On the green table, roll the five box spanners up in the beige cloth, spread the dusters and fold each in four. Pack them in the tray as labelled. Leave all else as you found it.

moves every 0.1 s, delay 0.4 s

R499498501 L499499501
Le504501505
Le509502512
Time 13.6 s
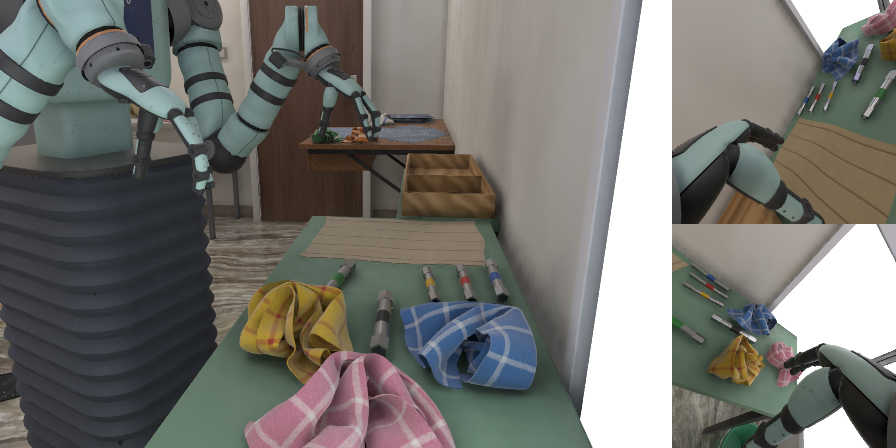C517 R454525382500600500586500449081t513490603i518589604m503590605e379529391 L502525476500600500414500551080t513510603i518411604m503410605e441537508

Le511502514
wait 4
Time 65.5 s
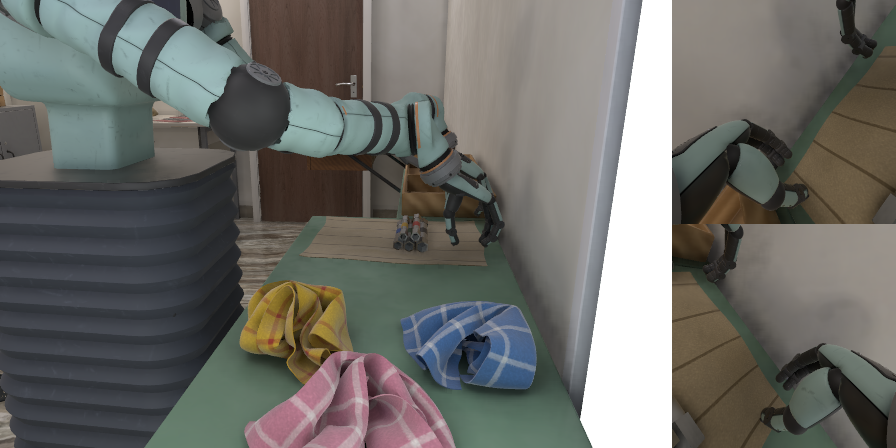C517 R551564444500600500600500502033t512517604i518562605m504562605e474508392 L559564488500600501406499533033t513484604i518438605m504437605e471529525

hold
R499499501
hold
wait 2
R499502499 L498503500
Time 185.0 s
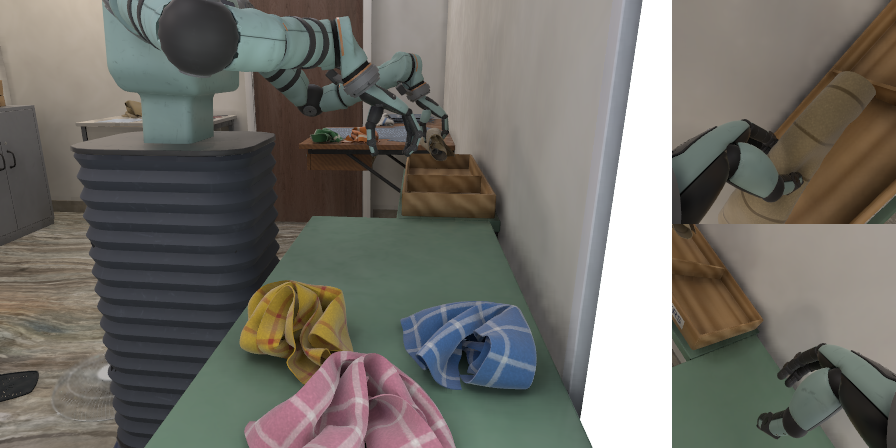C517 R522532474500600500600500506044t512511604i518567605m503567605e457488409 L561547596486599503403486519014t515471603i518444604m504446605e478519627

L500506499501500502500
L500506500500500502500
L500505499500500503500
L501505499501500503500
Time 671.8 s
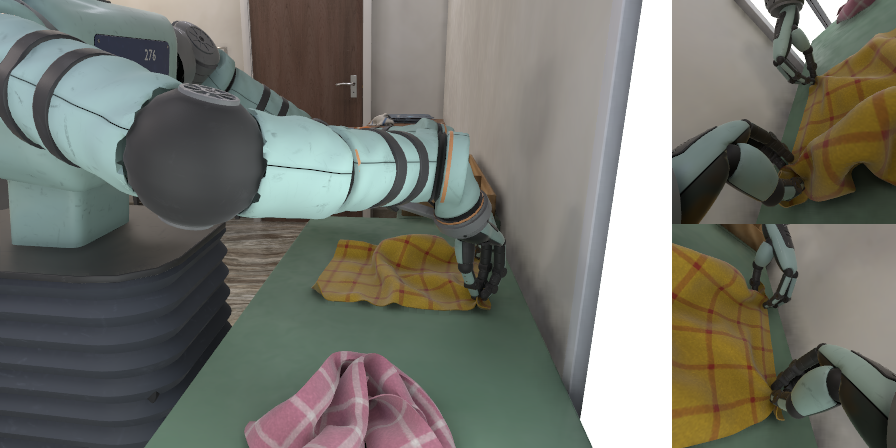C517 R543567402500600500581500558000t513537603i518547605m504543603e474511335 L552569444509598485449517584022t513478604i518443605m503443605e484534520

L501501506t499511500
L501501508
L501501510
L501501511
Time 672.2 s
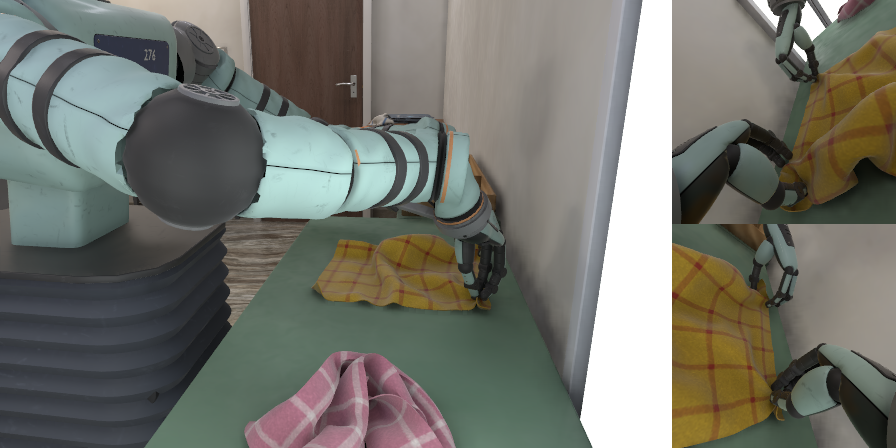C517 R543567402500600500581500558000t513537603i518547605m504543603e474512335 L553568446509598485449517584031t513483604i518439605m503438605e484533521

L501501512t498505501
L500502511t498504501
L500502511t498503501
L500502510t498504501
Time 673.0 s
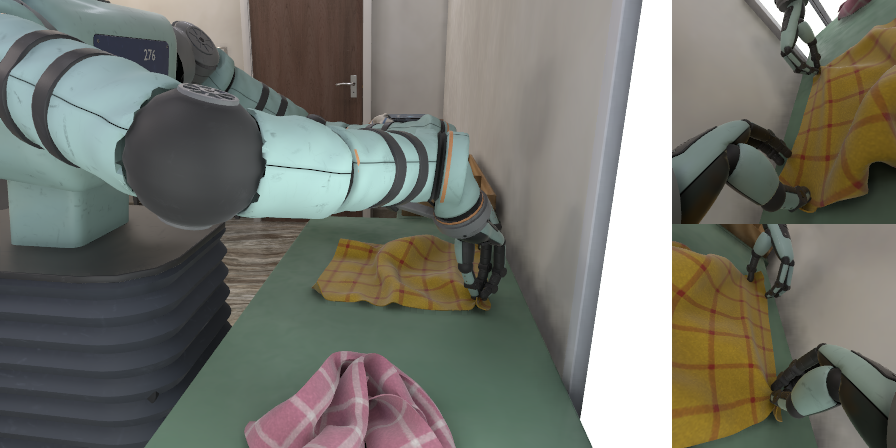C517 R543567402500600500581500558000t513537603i518547605m504543603e474512335 L554568453509598485449517584037t514486605i518436605m503436605e483532525

L499498501t495507500
L498491501502501501500t495507500
L498484501504501501500
L497479500504500501500t500499500
L489481502504500502500t502496500
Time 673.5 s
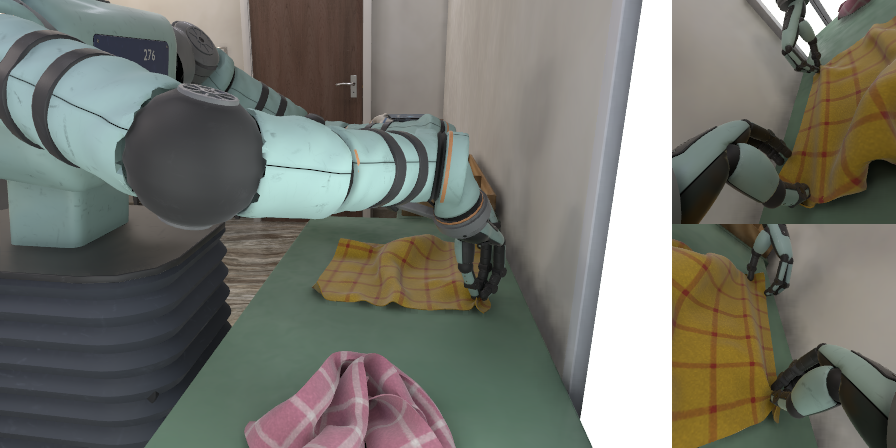C517 R543567402500600500581500558000t513537603i517547605m504543603e474512335 L554568454509599485449517584035t514484605i518436605m503436605e483532526

L474486506505500504500t503495500
L463489510506500504500
L459490512507500504500
L459491512507500505500
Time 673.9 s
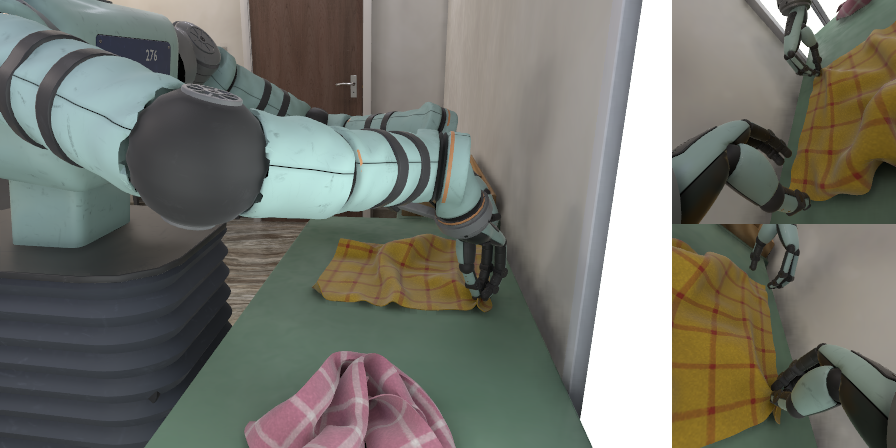C517 R543567402500600500581500558000t513537603i517547605m504543603e474511335 L553562455507599490449512585040t510489605i518436605m503436605e485527528

L459491511506500505500
R499499499 L461494509506501505500
L464500507506501505500
L466505505506500504500
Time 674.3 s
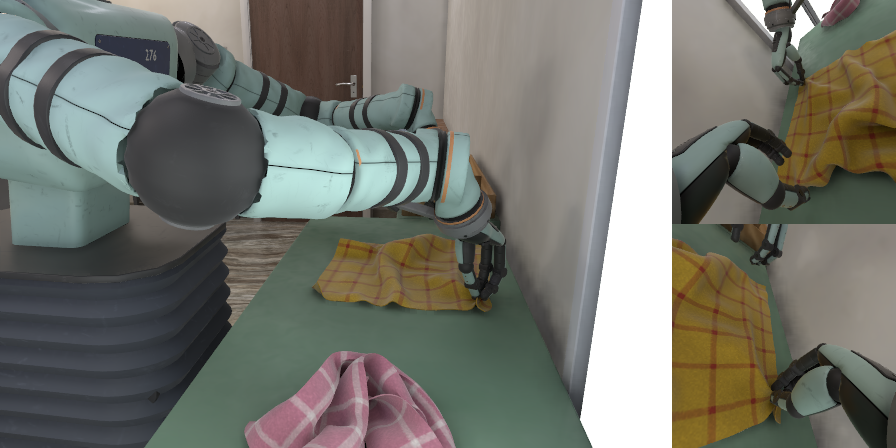C517 R543567402500600500581500558000t513537603i517547605m504543603e474511335 L537558460502600500449501586037t513485605i518436605m503436605e480521538

L467507504505500504500
L467506503505500504500e494501505
L467506503505500504500
L473507503504500503500
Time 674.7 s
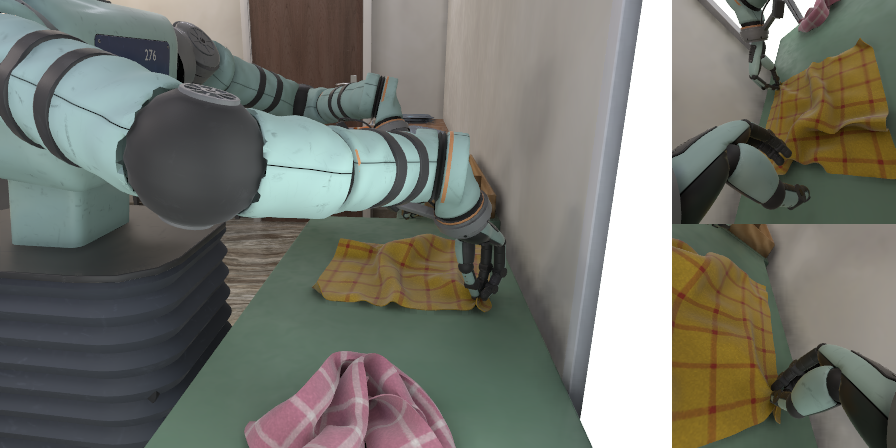C517 R543567402500600500581500558000t513537603i517547605m504543603e474512335 L519557464495599510449489585036t513485605i518436605m503436605e476516544

L485509502
L495510500
L498510500
L498511500
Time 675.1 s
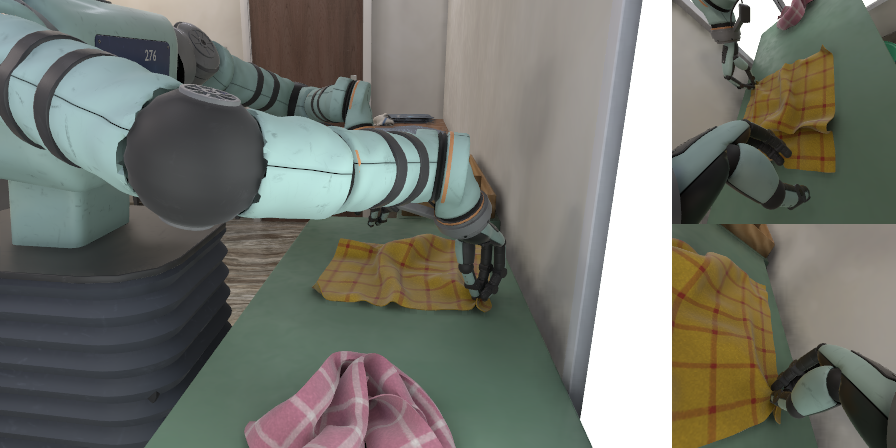C517 R543567402500600500581500558000t513537603i517547605m504543603e474512335 L507560466491598516449481584036t513485605i518436605m503436605e473516547

L498510500
L498507500
L498503500501500500500
hold
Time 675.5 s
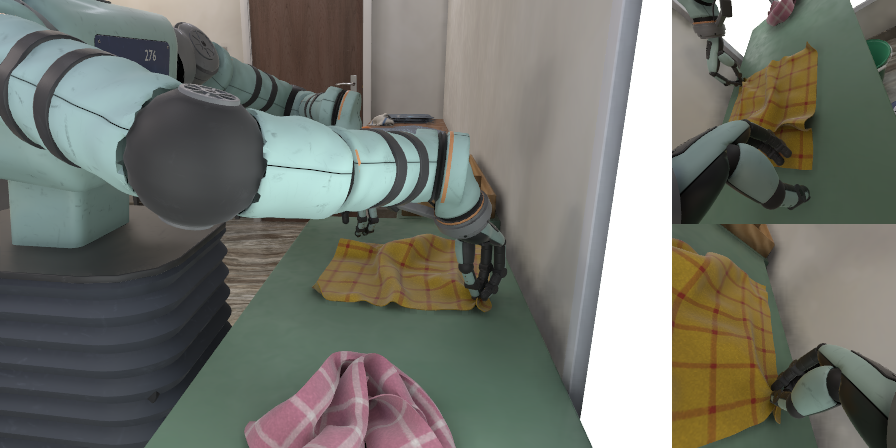C517 R543568402500600500581500558000t513537603i517547605m504543603e474512335 L504566466490598517450480584036t513485605i518436605m503436605e471519547

hold
hold
L498499499
L498498499
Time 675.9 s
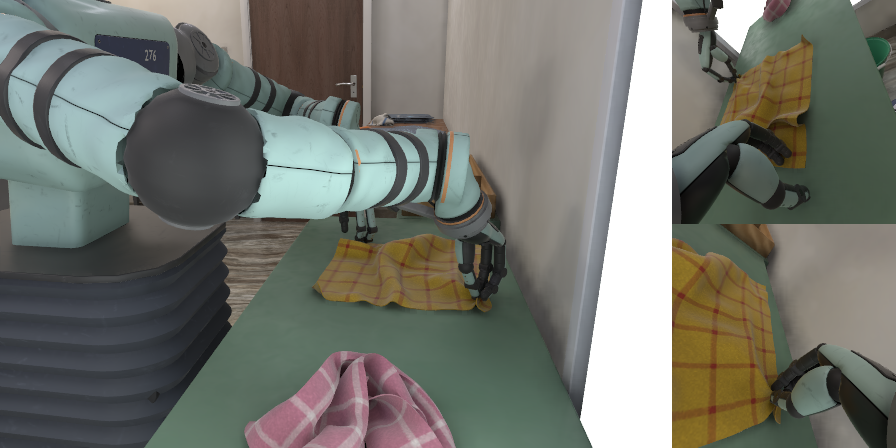C517 R543567402500600500581500558000t513537603i517547605m504543603e474512335 L504568466490598518450480584036t513485605i518436605m503436605e471520547

L498498498
L497498500
L495498504
L494499506
L493499507
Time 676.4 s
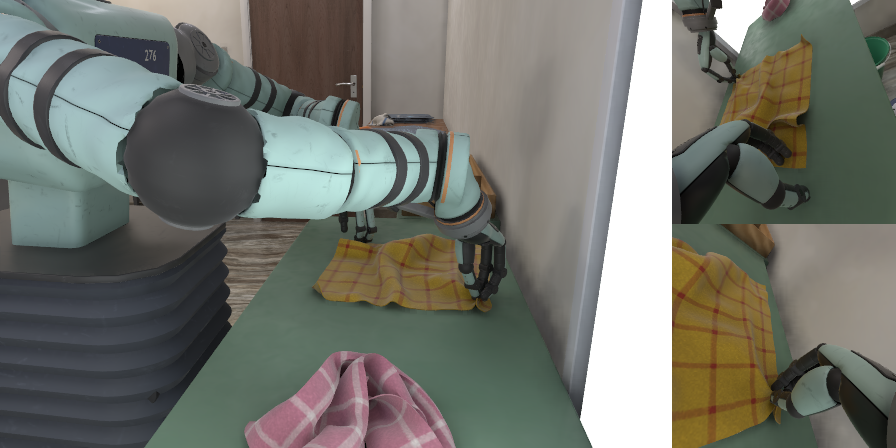C517 R543568402500600500581500558000t513537603i517547605m504543603e474512335 L504568466490598518450479584036t513485605i518436605m503436605e471520547

L493499508
L493500508
L493500507
L493499507
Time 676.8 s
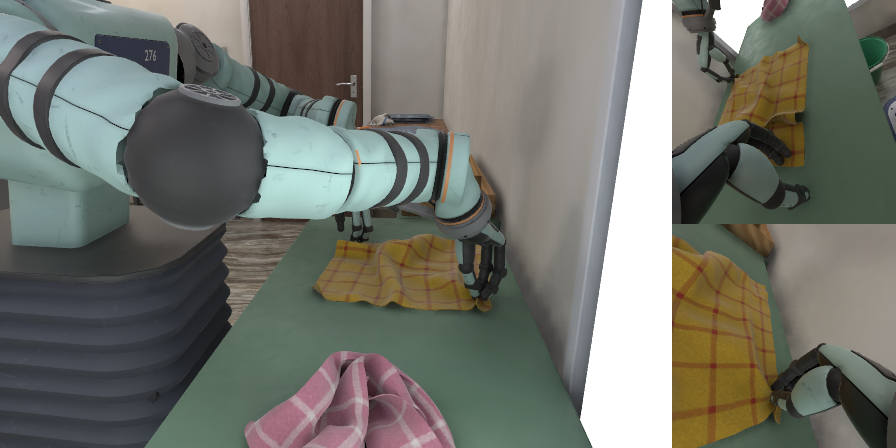C517 R543567402500600500581500558000t513537603i517547605m504543603e474512335 L501568469490598518450479584036t513485605i518436605m503436605e469519549

L493499507
L493499508
L494498508
L493498507i500501500
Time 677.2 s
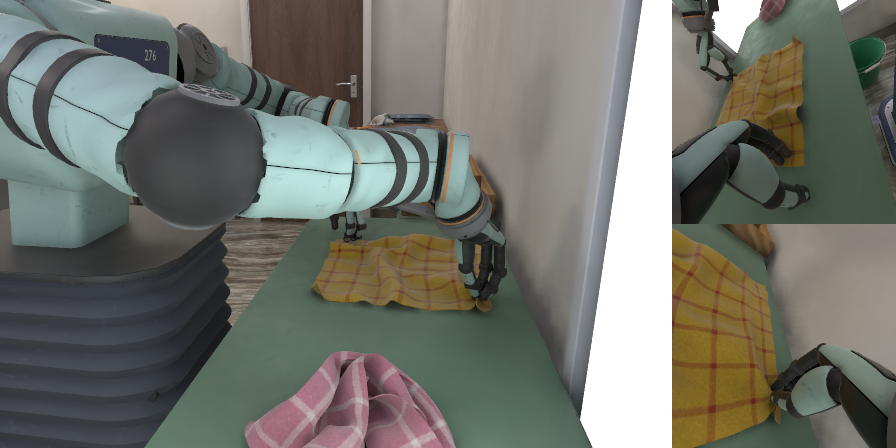C517 R543568402500600500581500558000t513537603i517547605m504543603e474512335 L499568472490598518450480584036t513485605i518436605m503436605e465516552

L494498506
hold
hold
L499499499
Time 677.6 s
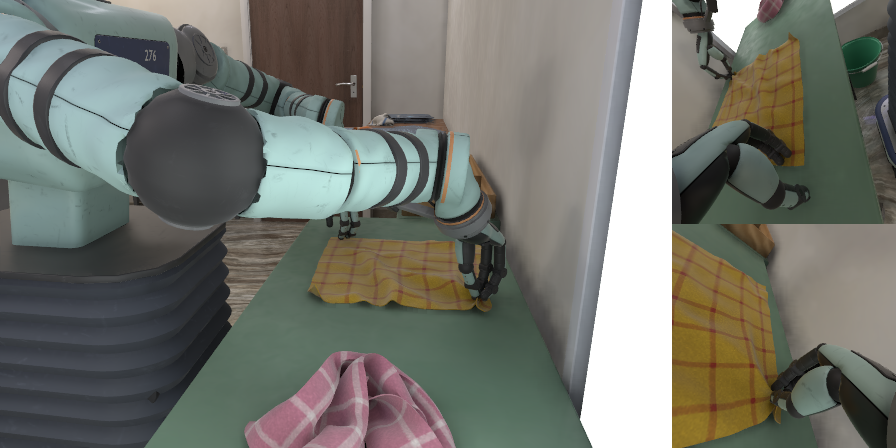C517 R543568402500600500581500558000t513537603i517547605m504543603e474512335 L496568476490598518450480584036t513485605i518436605m503436605e462513555

hold
R499499500 Li500499500
R500501499
R500502499
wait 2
